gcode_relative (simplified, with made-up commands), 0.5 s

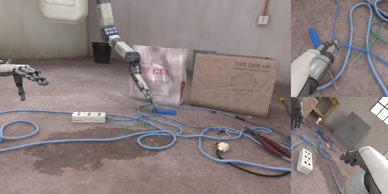R 422 -61 121, 29 53 -80, 28 75 60, 96, tips 15 -12 123, 21 106 124, 4 106 125, -13 107 122, -28 104 102. L 343 345 44, 19 -42 -89, -41 -85 32, 30, tips 55 -104 74, 27 -143 97, 4 -153 102, -18 -145 98, -40 -123 85. Camera 1246 157 329, -93 25 -26, 24 97 7

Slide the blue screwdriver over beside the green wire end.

T2 G91 G1 X18.8 Y-28.6 Z-0.4 A0.3 B0.0 C12.7 S28.8
T2 M100 (ring) -1.1 -0.4 -0.3
